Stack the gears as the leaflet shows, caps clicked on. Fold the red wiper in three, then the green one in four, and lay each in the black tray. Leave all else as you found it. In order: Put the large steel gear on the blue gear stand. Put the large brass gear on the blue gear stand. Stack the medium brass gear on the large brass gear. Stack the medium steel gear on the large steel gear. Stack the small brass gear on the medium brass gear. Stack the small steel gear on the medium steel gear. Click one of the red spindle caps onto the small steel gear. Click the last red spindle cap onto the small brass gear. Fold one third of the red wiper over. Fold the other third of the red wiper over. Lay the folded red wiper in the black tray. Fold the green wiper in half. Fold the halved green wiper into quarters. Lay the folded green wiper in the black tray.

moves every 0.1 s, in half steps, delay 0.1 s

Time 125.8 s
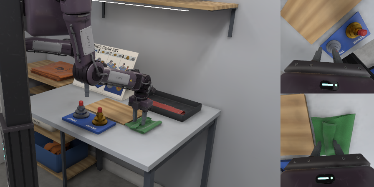C521 R502665584498600501581503441040e452581515 L435641606500600500512500401034e352574596

R497478499
R503466501500488500500
R510460503500470500500
R515468506500458500500
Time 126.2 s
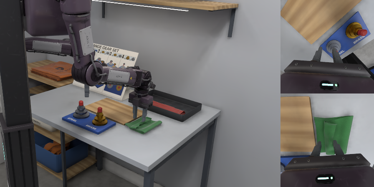C521 R502660584498600501585503447040e451581514 L435641606500600500512500401034e352574596

R515484507498450501500
R515494507499446503500
R518496509501446502500
R515498507501448502500
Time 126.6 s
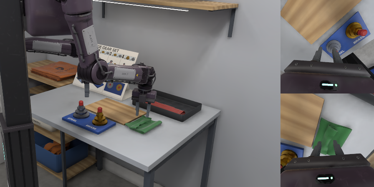C521 R506657586497600500599503484040e456580515 L435641606500600500512500401034e352574596

R515498507501448502500
R517498507501448502500
R517496507500448500500
R515496507500448500500
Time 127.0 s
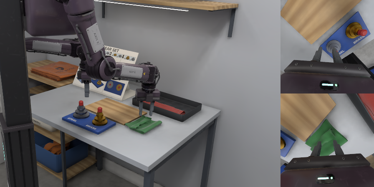C521 R510657588496600498597504524040e463578519 L435641606500600500512500401034e352574596

R515498507499446503500
R515498507499446503500
R518496509501448502500
R517498507501452502500
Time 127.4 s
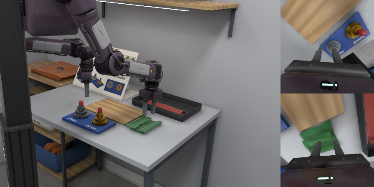C521 R514656590496600496579506562040e470574522 L435641606500600500512500401034e352574596

R512498504501462502500
R507498502500474500500
hold
hold
